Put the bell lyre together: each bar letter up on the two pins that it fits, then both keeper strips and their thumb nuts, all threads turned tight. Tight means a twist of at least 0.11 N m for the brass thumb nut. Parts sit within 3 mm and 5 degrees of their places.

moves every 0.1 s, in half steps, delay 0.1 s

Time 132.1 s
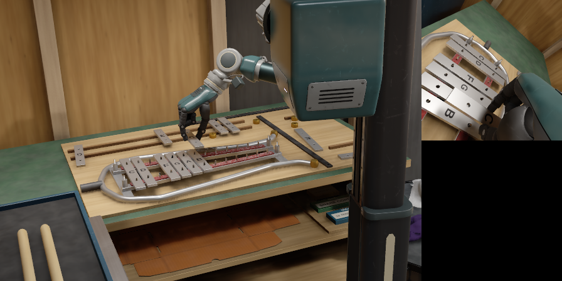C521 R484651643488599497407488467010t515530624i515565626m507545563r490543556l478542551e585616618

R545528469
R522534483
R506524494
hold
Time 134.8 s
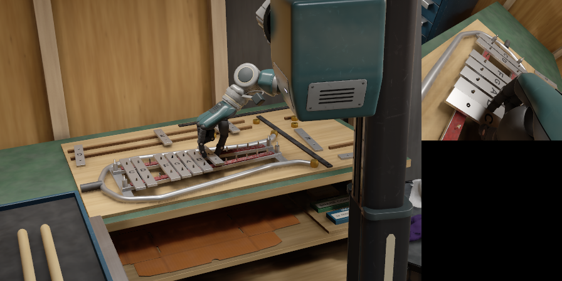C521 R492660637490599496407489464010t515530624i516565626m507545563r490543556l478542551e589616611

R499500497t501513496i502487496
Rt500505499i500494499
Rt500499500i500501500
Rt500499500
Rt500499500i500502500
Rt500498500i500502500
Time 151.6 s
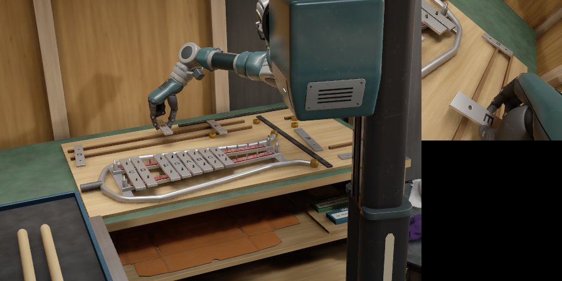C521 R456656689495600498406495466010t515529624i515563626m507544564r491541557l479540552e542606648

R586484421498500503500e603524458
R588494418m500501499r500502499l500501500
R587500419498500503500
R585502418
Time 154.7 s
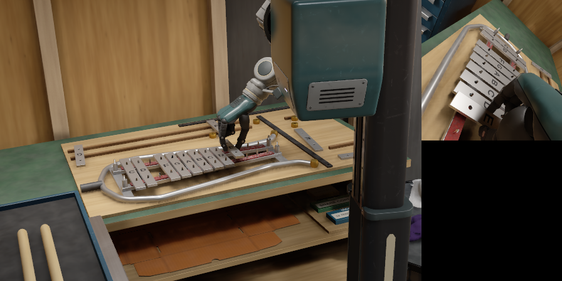C521 R505658642490599498407490466011t515529624i515563626m507545563r490543556l478542551e595614604

R498508499
R498508499
R498506496
hold
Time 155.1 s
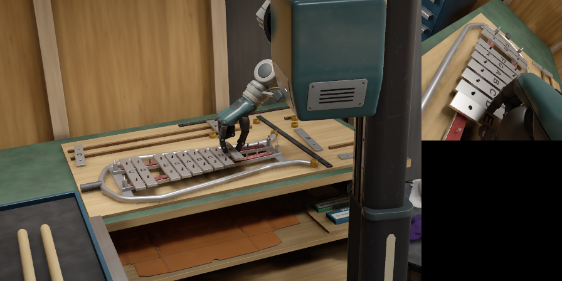C521 R505660642490599499407490466011t515529624i515563626m507545563r490543556l478542551e595614604

R499500497
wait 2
Rt500507498i501493498
Rt499500500i500499500
Rt500499500i500501500
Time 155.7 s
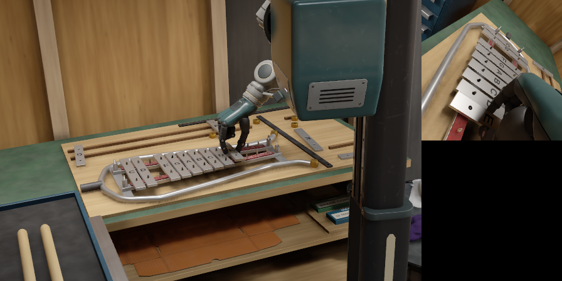C521 R505660642490599498407490466011t515528624i515563625m507545563r490543556l478542551e595614604

Rt500499500i500502500
Rt501499500i500502500
Rt500498500i500503500
Rt500499500
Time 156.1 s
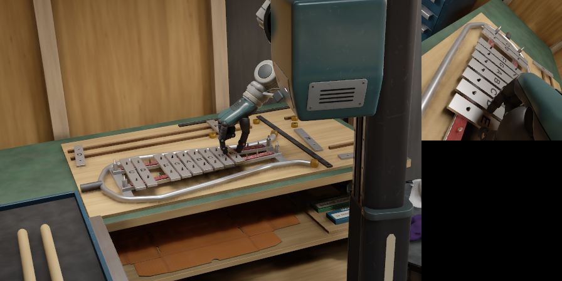C521 R506660642490599498407490466014t515526624i515565626m507545563r490543556l478542551e595614604

hold
Ri500501500m500499503r500498502l500499502
Rm500499504r500498504l501498502
R498492499m500499505r500499504l501498503
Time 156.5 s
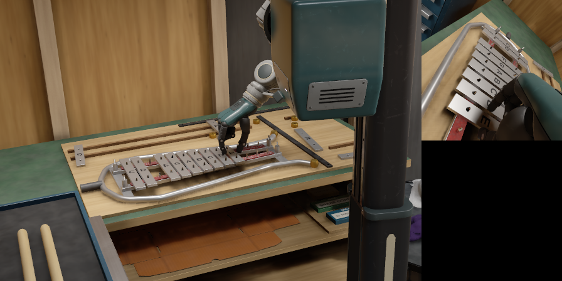C521 R506660642490599498407490466016t515525624i515568626m507545564r490542557l478541552e595614604

R497476501m499499505r500499504l501498503
R496464518m499500502r500499504l501498503
R491460549m500500502r500499505l500500504
R485470582m500500502
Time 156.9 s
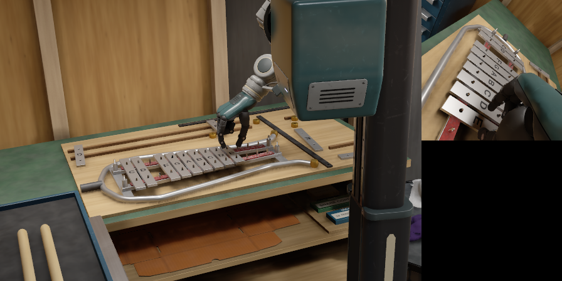C521 R505654647490599499407490466016t515525624i515569626m506544569r490540563l479538557e594612608

R481484603499498497500m500501503l500501503
R480496614m500500502r500500501
R480498617500498496500m500500502r500500501
R480498617500500496500m500500502
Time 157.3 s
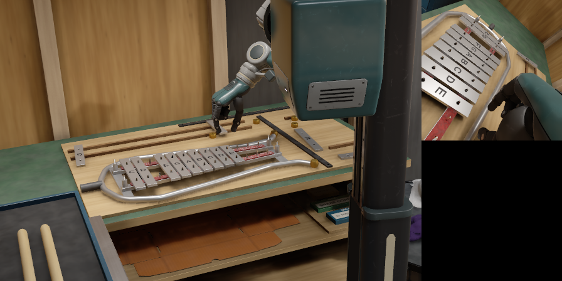C521 R502653669492600497407491465016t515525624i515568626m506544572r490540566l479539559e584610625

R483498616500500496500
R481498615500500496500m500500502
R481498615
R481508608502500497500
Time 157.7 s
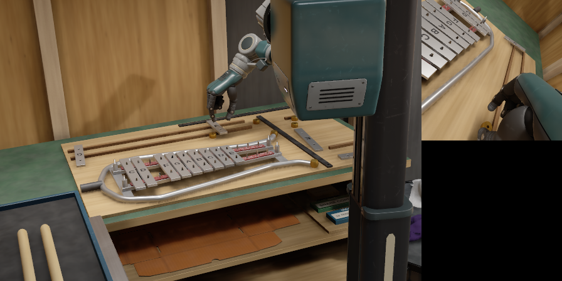C521 R498653693494600496407493465016t515525624i515568626m507544574r490540566l479539560e569604641

R486526592502498497500
R489538564
R496542530501500498500
R500534507
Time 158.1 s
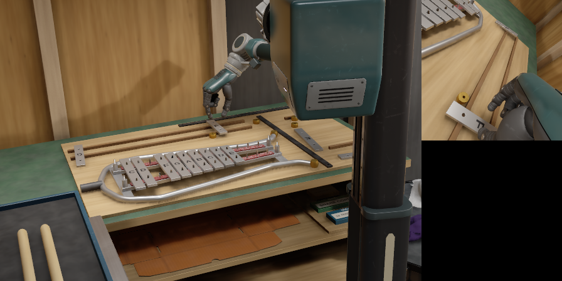C521 R496658707495600496407494464016t515525624i515568626m507544574r490540566l479539560e557601649

hold
hold
R500500496
hold
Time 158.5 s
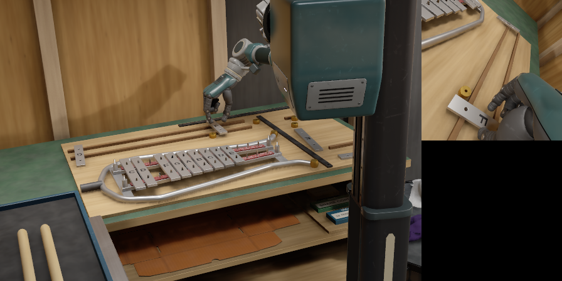C521 R496661708495600497407494464016t515525624i515568626m507544574r490540566l479539560e554601649

hold
hold
R500498496
hold
hold
R500498496
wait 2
R498508496
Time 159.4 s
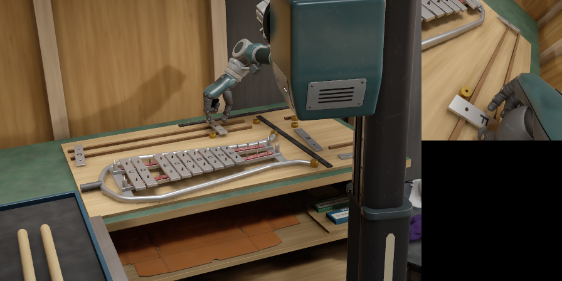C521 R496662707495600497407494464016t515525624i515568626m507544574r490540566l479539560e554601649

R494520494500502500500
R494522494
R499518495
R500508496
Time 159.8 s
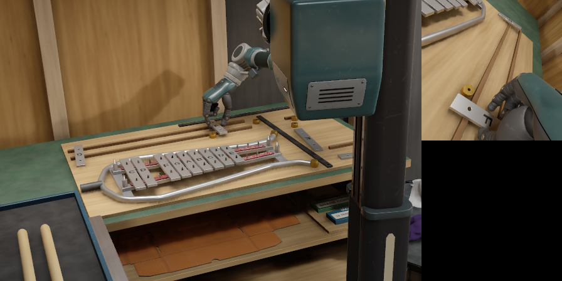C521 R495665707495600496406494465016t515525624i515568626m507544574r490540566l479539560e553603648

hold
hold
R499498497
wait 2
Rt500505500i500494500
hold
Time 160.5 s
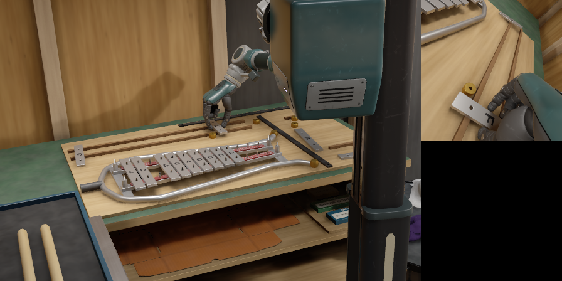C521 R495666707495600497406494465016t515525624i515568626m507544574r490540566l479539560e552603648

Rt500505500i500494500
Rt500502499i500496499
Rt500508498i501491497m500500498r500500498l500500499
Rt501513496i502486495m500500497r500500497l501500497
Rt501515496i502486496m500500497
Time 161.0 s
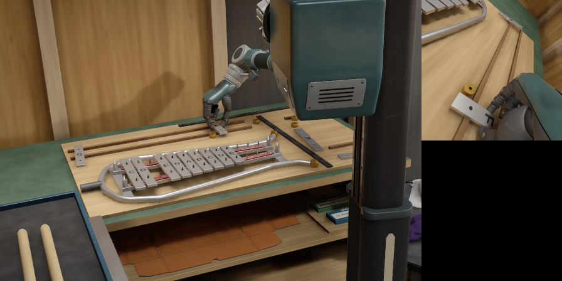C521 R495666707495600497406494465011t515528624i515564626m507544574r490540566l479539559e552603648

Rt501516496m500500497r500500497l501500497
Rm500500497r500500497
Ri502486496m500500497l500500498
Rt502514496m500500497r500500497l500500498
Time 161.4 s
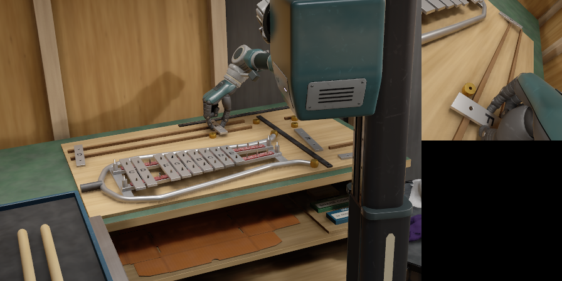C521 R495666707495600497406494465010t515529624i515564626m507544569r490540561l479539555e552603648

R500496496
R500484496m500500497r500501497l500501498
R500468496
R502446489m500500497l500501498
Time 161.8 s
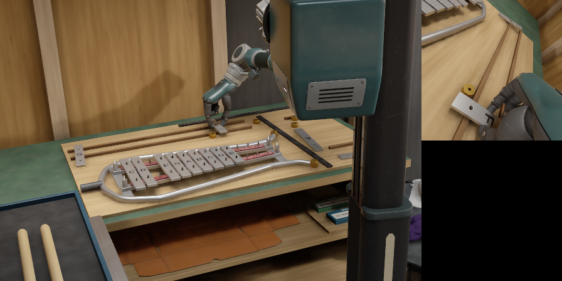C521 R495663707495600497406495465010t515529624i515564626m507544566r490541558l479540553e554602648

R505432477t501514496m500500497r499501499e539484498
R513440447499500502500e564498480
R524458419e579514459
R531480399498502503500m500501499r500501499l500501499e583528441
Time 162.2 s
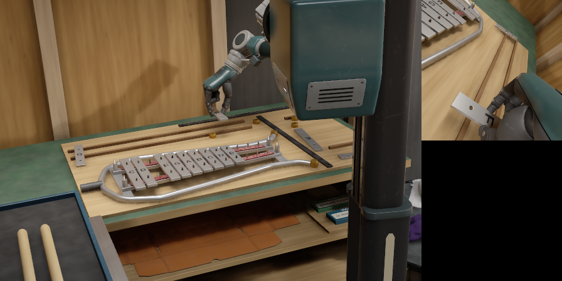C521 R497653701495600497406494465010t515529624i515564626m507544563r490541557l478541552e562601647

R530492394500502504500e577528435
R531502392
R528500393498500503500
R529500391498500503500
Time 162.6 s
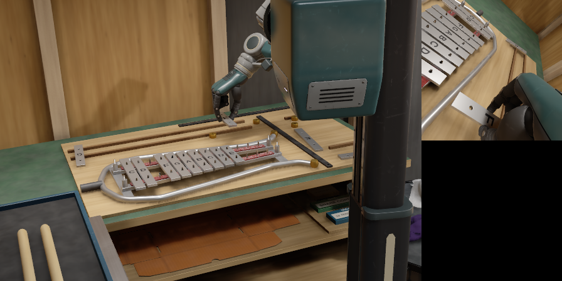C521 R504651677493600497406492466011t515529624i515564626m507545562r490542556l478542551e582607629

R529500391498500503500
R531502392498500503500e544528412
R529502396498500503500e531536407
R524510407e524530414
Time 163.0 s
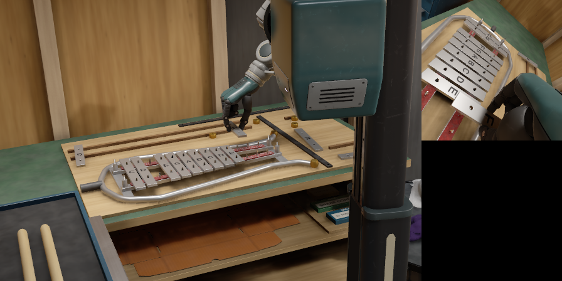C521 R509651658490599497406490466011t515529624i515564626m507545562r490542556l478542551e591611616

R519520423
R511530451497500501500
R506530475
R500520493
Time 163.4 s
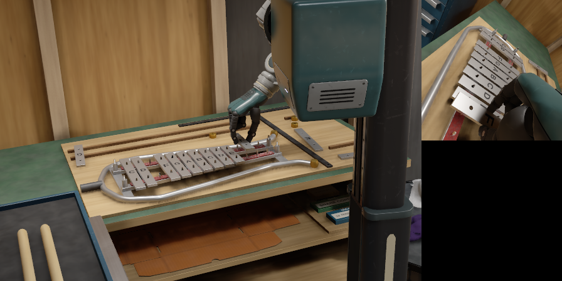C521 R513656645489599496406488467011t515529624i515564626m507545562r490542556l478542551e595615600

R499508497
hold
hold
hold
R497500498504498498500
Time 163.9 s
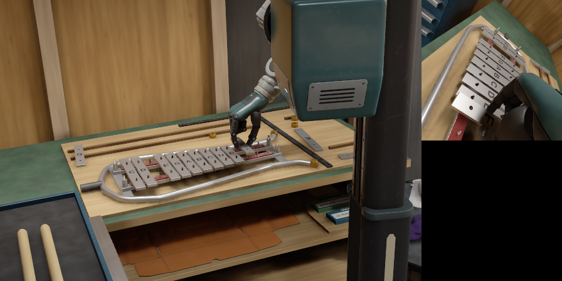C521 R513657645489599496406488467011t515529624i515564626m507545562r490542556l478542551e595616599

R496502500507498497500
R497504498507498497500
R498506499
R499508497
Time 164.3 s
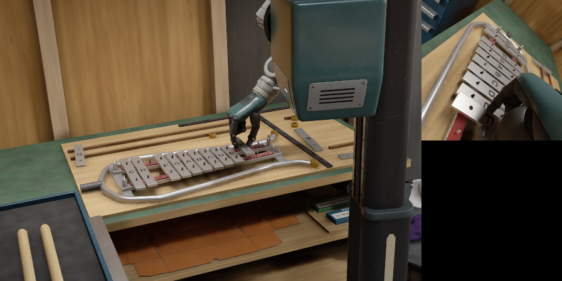C521 R513658645491600499407491465010t515529624i515564626m507545562r490542556l478542551e595616600

R498508499
R498508499
R498506499
hold
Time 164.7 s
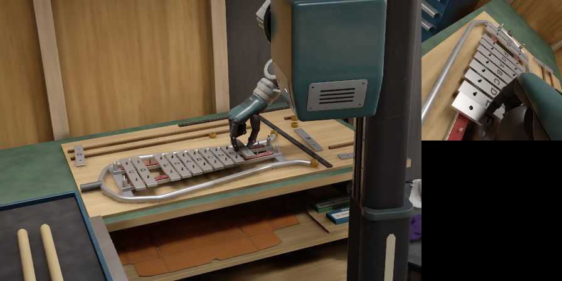C521 R513660645491600499407491465010t515529624i515564626m507545562r490542556l478542551e595616599

hold
R499500497
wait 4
R498500499
hold
hold
Rt500507498i501492498
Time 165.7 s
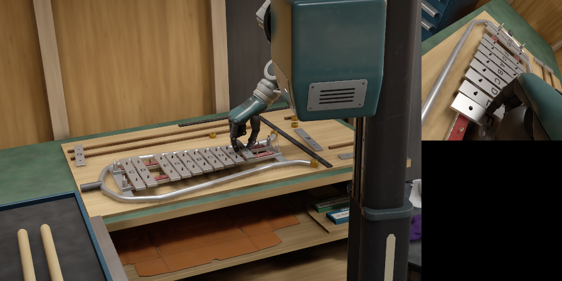C521 R513660645491600499407491465011t515529624i515564626m507545562r490542556l478542551e595616599

Rt500501500i500499500
Rt500499500i500501500
Rt500499500i500502500
Rt500498500i500502500
Rt500497500i500503500
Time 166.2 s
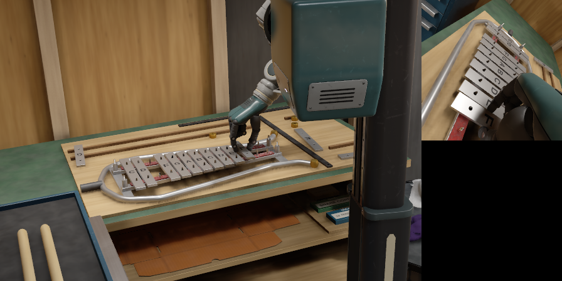C521 R513660645491600499407491465014t515527625i515566626m507545562r490542556l478542551e595616599

Rt500498500i500503500
Ri500503500
Rm500499503r500499502l500499501
Ri500500499m500499506r500497503l501497503
